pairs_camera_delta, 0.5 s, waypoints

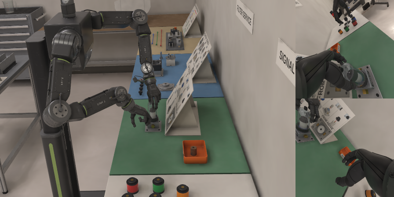R -34 120 1688, 5 90 42, 97 -15 19, 44, tips 13 11 104, 20 68 105, 5 68 105, -9 34 56, -18 33 50. L 26 38 1963, 5 91 41, -31 -37 87, 62, tips 13 -2 105, 20 -76 106, 5 -76 105, -9 -34 55, -18 -33 50. Base. Camera 1002, -5 -90 -42

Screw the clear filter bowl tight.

R: position x=+0 y=-1 z=+0 grip=-1 thumb thumb_x=+0 thumb_y=-1 thumb_z=+0 index index_x=+0 index_y=+0 index_z=+0 little little_x=-1 little_y=+0 little_z=-1 | L: position x=+0 y=+0 z=+4 rotation rx=-2.5 ry=-57.5 rz=-26.2 grip=-1 thumb thumb_x=+0 thumb_y=+0 thumb_z=+0 index index_x=+0 index_y=+0 index_z=+0 middle middle_x=+0 middle_y=+0 middle_z=+0 little little_x=+0 little_y=+0 little_z=+0 | base forward=+0 left=+0 turn_left=+0.0
